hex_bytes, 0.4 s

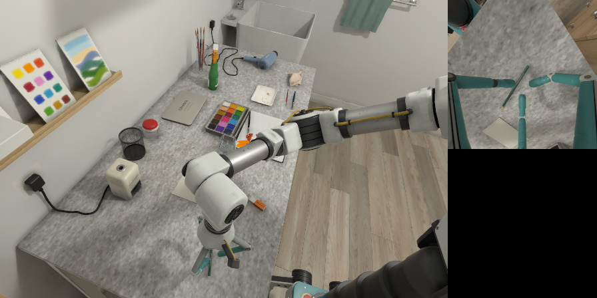R 33 703 253, -1 100 0, -100 -1 5, 29, tips 0 -22 168, 18 11 168, -18 10 168. Camera 749, 7 73 68, 100 -10 0

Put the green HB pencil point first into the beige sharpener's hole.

81580284F80E7FF7F8D45800800800800800800800800800
